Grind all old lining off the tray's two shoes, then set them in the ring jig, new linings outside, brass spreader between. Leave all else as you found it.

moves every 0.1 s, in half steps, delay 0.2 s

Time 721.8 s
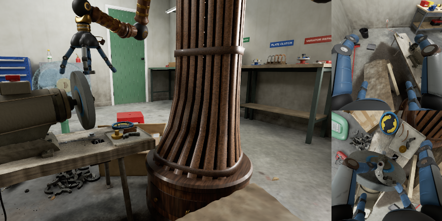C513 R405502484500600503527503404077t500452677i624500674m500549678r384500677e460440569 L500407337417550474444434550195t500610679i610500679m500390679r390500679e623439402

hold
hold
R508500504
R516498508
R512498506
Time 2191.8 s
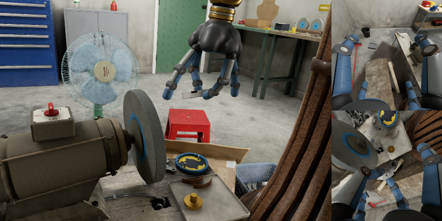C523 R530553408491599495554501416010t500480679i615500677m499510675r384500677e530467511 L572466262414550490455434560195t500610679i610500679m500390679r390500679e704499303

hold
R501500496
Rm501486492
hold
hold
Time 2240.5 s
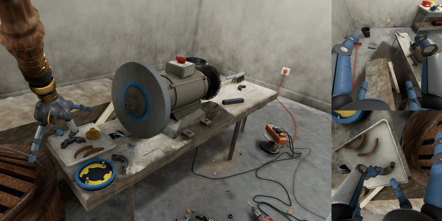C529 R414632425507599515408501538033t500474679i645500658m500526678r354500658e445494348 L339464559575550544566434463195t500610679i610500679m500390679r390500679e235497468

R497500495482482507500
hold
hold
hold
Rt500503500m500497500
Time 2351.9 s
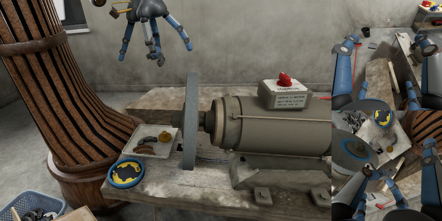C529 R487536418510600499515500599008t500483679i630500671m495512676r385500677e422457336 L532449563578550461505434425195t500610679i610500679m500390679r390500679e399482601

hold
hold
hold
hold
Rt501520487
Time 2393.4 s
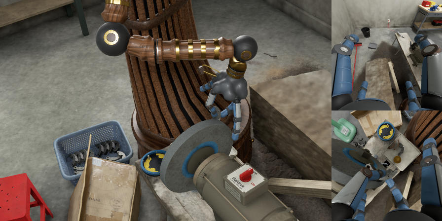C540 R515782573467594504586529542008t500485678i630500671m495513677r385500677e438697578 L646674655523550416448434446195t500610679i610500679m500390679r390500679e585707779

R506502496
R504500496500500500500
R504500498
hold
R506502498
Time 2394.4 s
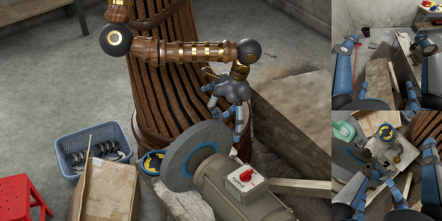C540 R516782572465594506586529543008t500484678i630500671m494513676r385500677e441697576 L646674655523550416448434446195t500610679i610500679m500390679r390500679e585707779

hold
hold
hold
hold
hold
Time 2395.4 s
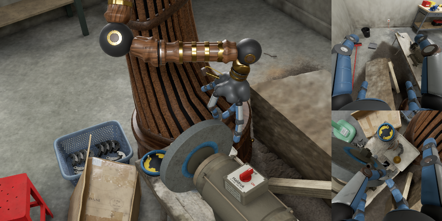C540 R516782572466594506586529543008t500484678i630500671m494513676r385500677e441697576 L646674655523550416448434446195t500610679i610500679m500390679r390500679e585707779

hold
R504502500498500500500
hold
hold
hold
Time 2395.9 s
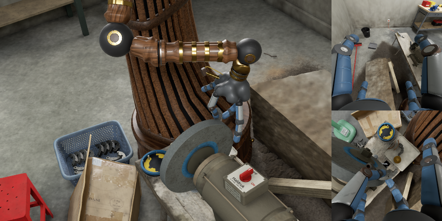C540 R516782572466594505586529543008t500484678i630500671m494513676r385500677e441697576 L646674655523550416448434446195t500610679i610500679m500390679r390500679e585707779

hold
hold
hold
R502500500498500498500
hold
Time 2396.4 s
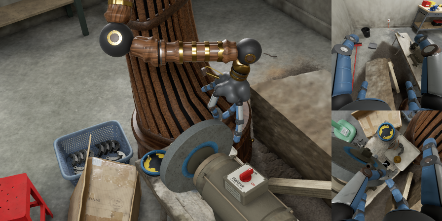C540 R516782572466594505586529543008t500484678i630500671m494513676r385500677e441697576 L646674655523550416448434446195t500610679i610500679m500390679r390500679e585707779

hold
hold
Rm505483490
hold
hold
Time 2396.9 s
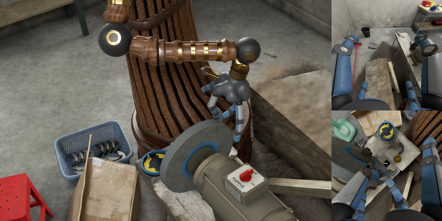C540 R516782572467594505586528542008t500484678i630500671m494513676r385500677e440697576 L646674655523550416448434446195t500610679i610500679m500390679r390500679e585707779

hold
hold
hold
R502502502498500500500
hold
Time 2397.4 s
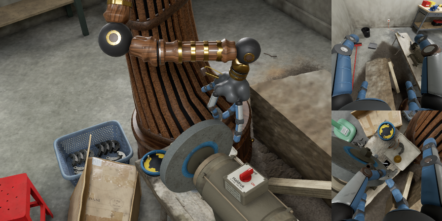C540 R516782572467594505586528542009t500484678i630500671m495513676r385500677e440697576 L646674655523550416448434446195t500610679i610500679m500390679r390500679e585707779

hold
hold
hold
hold
hold
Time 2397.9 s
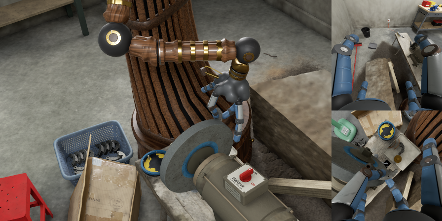C540 R516782572467594504586529542009t500484678i630500671m495513676r385500677e440697576 L646674655523550416448434446195t500610679i610500679m500390679r390500679e585707779

hold
hold
hold
hold
hold
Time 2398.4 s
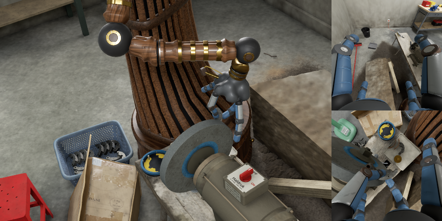C540 R516782572467594504586529542009t500484678i630500671m495513676r385500677e440697576 L646674655523550416448434446195t500610679i610500679m500390679r390500679e585707779

hold
R502502500498500498500
hold
hold
hold
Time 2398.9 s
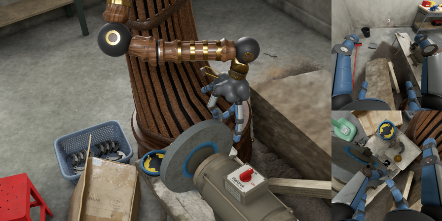C540 R516782572468595503586528542009t500484678i630500671m495513676r385500677e439697577 L646674655523550416448434446195t500610679i610500679m500390679r390500679e585707779

hold
hold
hold
hold
hold
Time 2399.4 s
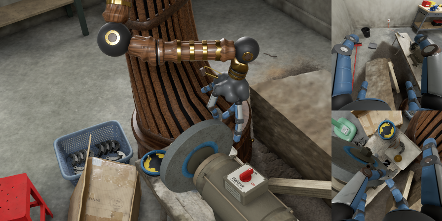C540 R516782572468595503586528542009t500484678i630500671m495513676r385500677e439697576 L646674655523550416448434446195t500610679i610500679m500390679r390500679e585707779

hold
hold
hold
hold
R500500506
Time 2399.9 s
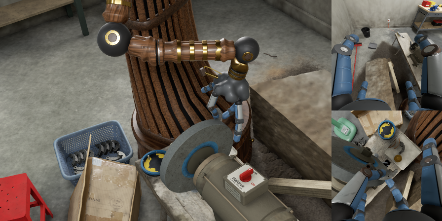C540 R516782572468595503586528542009t500484678i630500671m495513676r385500677e439697576 L646674655523550416448434446195t500610679i610500679m500390679r390500679e585707779

R497500510
R495498512
R495498512t500519488m504484491
R503490514500500502500
R513484517
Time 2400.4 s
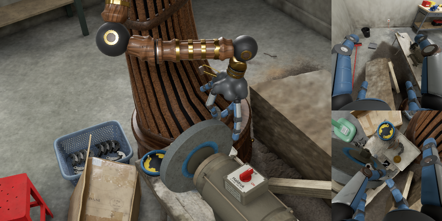C540 R515781574468595503586528542009t500484678i630500671m495513676r385500677e437697577 L646674655523550416448434446195t500610679i610500679m500390679r390500679e585707779

hold
R506498504
hold
hold
hold
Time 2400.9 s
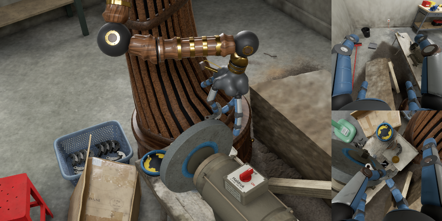C540 R516779576467594503586528542009t500485678i630500671m495513677r385500677e439698578 L646674655523550416448434446195t500610679i610500679m500390679r390500679e585707779

hold
hold
R505468516
R508436530500496498500
R498434536501478488500
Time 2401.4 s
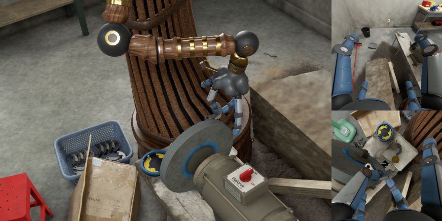C540 R516777578467594503586528542009t500485678i630500671m495513677r385500677e438698578 L646674655523550416448434446195t500610679i610500679m500390679r390500679e585707779

R482450537505460476500e419448481
R472464534504446470500
R470474532502440468500
R468480534498436468500e377438524
R470480532494440470500e375458560
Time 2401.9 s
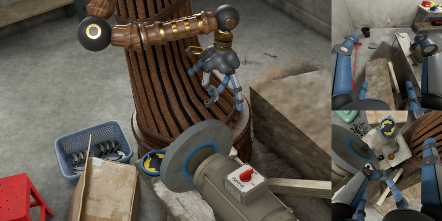C540 R512763587489599496568511572009t500485678i630500671m495513677r385500677e420685573 L645674655523550416447434446195t500610679i610500679m500390679r390500679e585707779

R483486521495464482500e415476551
R497496508500488494500
hold
hold
hold
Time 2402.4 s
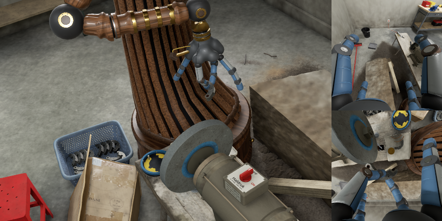C540 R509761591506600492546504589009t500485678i630500671m495513677r385500677e405680581 L646674655523550416448434446195t500610679i610500679m500390679r390500679e585707779

hold
hold
hold
hold
Rm505483490
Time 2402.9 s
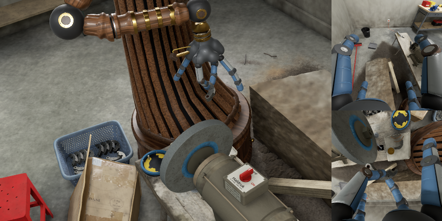C540 R509761591506600492546504589009t500485678i630500671m495513677r385500677e405680581 L646674655523550416448434446195t500610679i610500679m500390679r390500679e585707779

hold
hold
hold
hold
hold
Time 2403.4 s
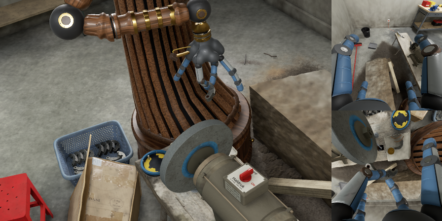C540 R509761591506600492546504589009t500485678i630500671m495513677r385500677e405680581 L646674655523550416448434446195t500610679i610500679m500390679r390500679e585707779

hold
hold
hold
hold
hold
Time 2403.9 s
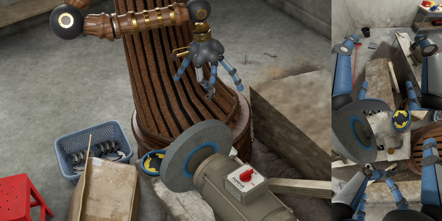C540 R509761591506600492546504589009t500485678i630500671m495513677r385500677e405680581 L646674655523550416448434446195t500610679i610500679m500390679r390500679e585707779

hold
hold
hold
hold
hold
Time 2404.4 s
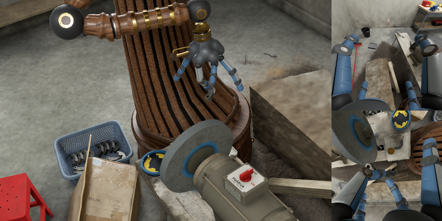C540 R509761591506600492546504589009t500485678i630500671m495513677r385500677e405680581 L646674655523550416448434446195t500610679i610500679m500390679r390500679e585707779

hold
hold
hold
hold
hold
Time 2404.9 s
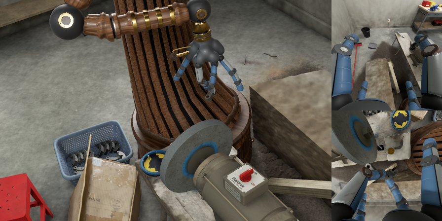C540 R509761591506600492546504589009t500485678i630500671m495513677r385500677e405680581 L646674655523550416448434446195t500610679i610500679m500390679r390500679e585707779

hold
hold
hold
hold
hold
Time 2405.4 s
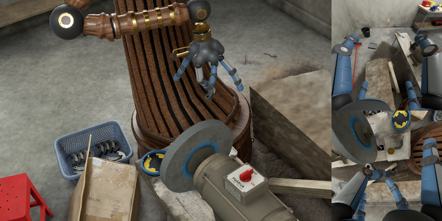C540 R509761591506600492546504589009t500485678i630500671m495513677r385500677e405680581 L646674655523550416448434446195t500610679i610500679m500390679r390500679e585707779

hold
hold
hold
hold
hold
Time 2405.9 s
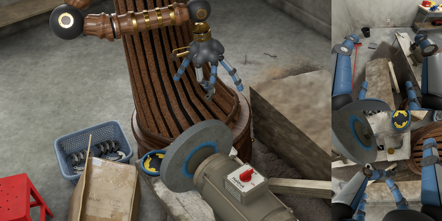C540 R509761591506600492546504589009t500485678i630500671m495513677r385500677e405680581 L646674655523550416448434446195t500610679i610500679m500390679r390500679e585707779

hold
hold
hold
hold
hold
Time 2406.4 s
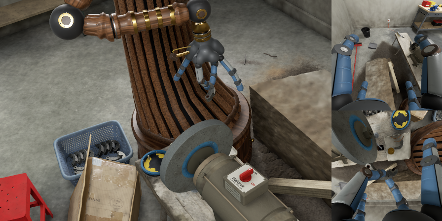C540 R509761591506600492546504589009t500485678i630500671m495513677r385500677e405680581 L646674655523550416448434446195t500610679i610500679m500390679r390500679e585707779

hold
hold
hold
hold
hold
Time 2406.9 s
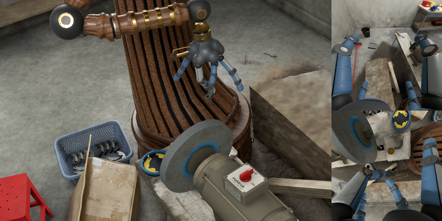C540 R509761591506600492546504589009t500485678i630500671m495513677r385500677e405680581 L646674655523550416448434446195t500610679i610500679m500390679r390500679e585707779

hold
hold
hold
hold
hold
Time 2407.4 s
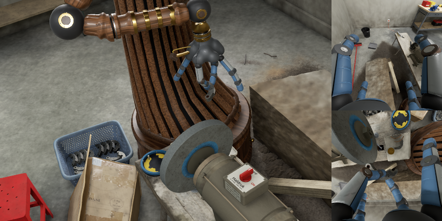C540 R509761591506600492546504589009t500485678i630500671m495513677r385500677e405680581 L646674655523550416448434446195t500610679i610500679m500390679r390500679e585707779

hold
hold
hold
hold
hold
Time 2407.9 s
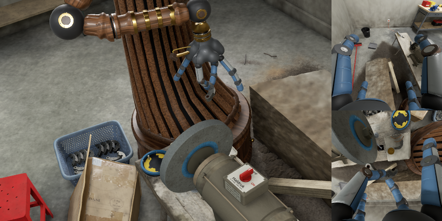C540 R509761591506600492546504589009t500485678i630500671m495513677r385500677e405680581 L646674655523550416448434446195t500610679i610500679m500390679r390500679e585707779

hold
hold
hold
hold
hold
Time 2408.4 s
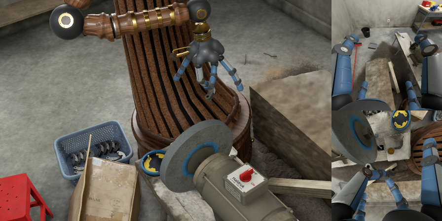C540 R509761591506600492546504589009t500485678i630500671m495513677r385500677e405680581 L646674655523550416448434446195t500610679i610500679m500390679r390500679e585707779

hold
hold
hold
hold
hold
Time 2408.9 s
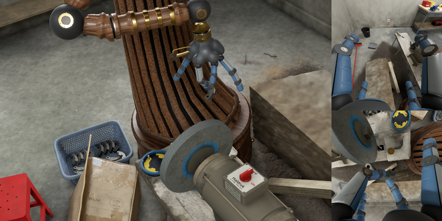C540 R509761591506600492546504589009t500485678i630500671m495513677r385500677e405680581 L646674655523550416448434446195t500610679i610500679m500390679r390500679e585707779

hold
hold
hold
hold
hold
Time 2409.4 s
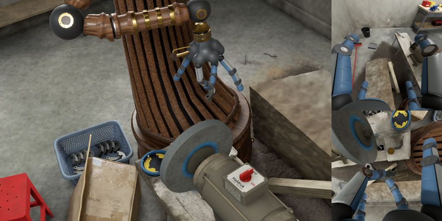C540 R509761591506600492546504589009t500485678i630500671m495513677r385500677e405680581 L646674655523550416448434446195t500610679i610500679m500390679r390500679e585707779

hold
hold
hold
hold
hold
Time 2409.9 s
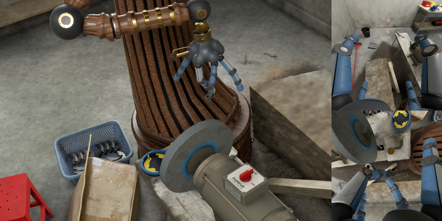C540 R509761591506600492546504589009t500485678i630500671m495513677r385500677e405680581 L646674655523550416448434446195t500610679i610500679m500390679r390500679e585707779

hold
hold
hold
hold
hold
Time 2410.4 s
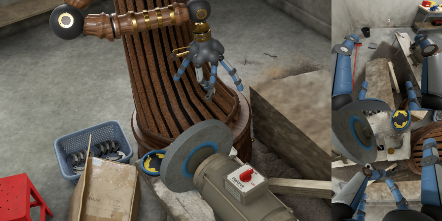C540 R509761591506600492546504589009t500485678i630500671m495513677r385500677e405680581 L646674655523550416448434446195t500610679i610500679m500390679r390500679e585707779

hold
hold
hold
hold
hold
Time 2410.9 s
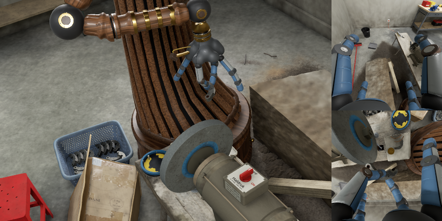C540 R509761591506600492546504589009t500485678i630500671m495513677r385500677e405680581 L646674655523550416448434446195t500610679i610500679m500390679r390500679e585707779

hold
hold
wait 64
R519514489503522512500
R539526480505544524500
R549530477506554528500
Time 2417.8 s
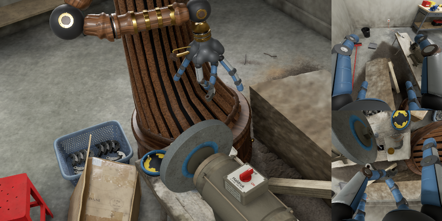C540 R510762590502600493551505586009t500485678i630500671m495513677r385500677e408683582 L645674655523550416448434446195t500610679i610500679m500390679r390500679e585707779

R547530477502554530500
R545530477498554530500
R541532477496550530500e593552520
R522540473495538524500e559514488
R502546464495524514500e520492475
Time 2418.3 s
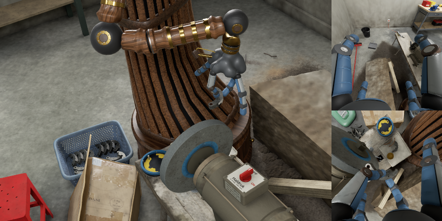C540 R520770584474597502583521552009t500485678i630500671m495513677r385500677e437704589 L646674655523550416448434446195t500610679i610500679m500390679r390500679e585707779

R485544459496512506500e489486481
R480540465
R482530473
R489520481
R495510490
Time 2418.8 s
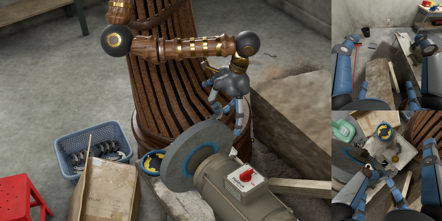C540 R516780575467594504586528542009t500485678i630500671m495513677r385500677e439703585 L646674655523550416448434446195t500610679i610500679m500390679r390500679e585707779

R500504496
hold
hold
hold
R506502496502500504500
R509502491504500506500
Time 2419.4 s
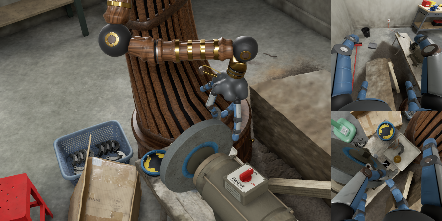C540 R515782573467595504586528542009t500485678i630500671m495513677r385500677e438702585 L646674655523550416448434446195t500610679i610500679m500390679r390500679e585707779

R508500494504500504500
R504500498
hold
hold
hold
hold
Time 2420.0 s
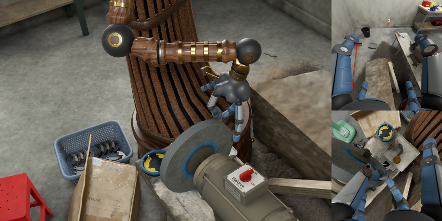C540 R516782572466594506586529542009t500485678i630500671m495513677r385500677e440703584 L646674655523550416448434446195t500610679i610500679m500390679r390500679e585707779

R504500498
hold
R504502498
hold
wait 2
R504500496
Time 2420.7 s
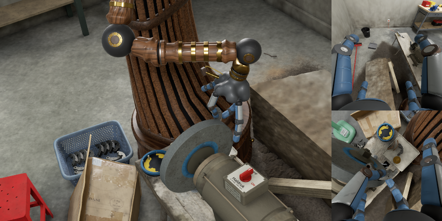C540 R516782572465594506586529542009t500485678i630500671m495513677r385500677e441703584 L646674655523550416448434446195t500610679i610500679m500390679r390500679e585707779

hold
R506502496
hold
Rm506483490
hold
hold
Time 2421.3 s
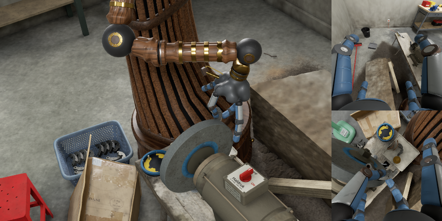C540 R516782572465594506586529542009t500484678i630500671m495513677r385500677e441703584 L646674655523550416448434446195t500610679i610500679m500390679r390500679e585707779

R504502498496498498500
R502502500494498496500
R502502500496498496500
R500500500
R500500504
R498500506
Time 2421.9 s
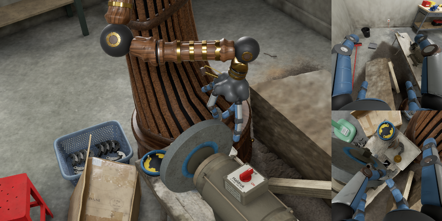C540 R516782572468595504587528541009t500485678i630500671m495513677r385500677e439703584 L646674655523550416448434446195t500610679i610500679m500390679r390500679e585707779

R500500506500498500500
hold
hold
R502502500
R504498504
R515480521
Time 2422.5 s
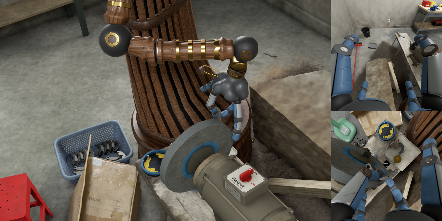C540 R516782573468595503586528542009t500485678i630500671m495513677r385500677e438703585 L646674655523550416448434446195t500610679i610500679m500390679r390500679e585707779

R526458536
R528438530502498498500
R519426509503494492500e483478477
R494420464509490483500e444454463
R471422422515488477500e418446469
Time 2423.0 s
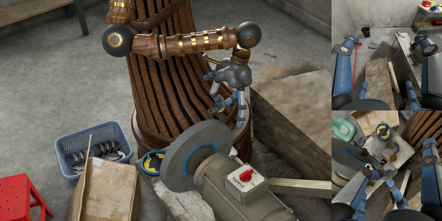C540 R520769579471596504586525544009t500485678i630500671m495513677r385500677e439702584 L646674655523550416448434446195t500610679i610500679m500390679r390500679e585707779

R472450398515492481500e432452474
R485482391513494489500
R495502386512496495500
R497508384510498497500
R497510386508498498500
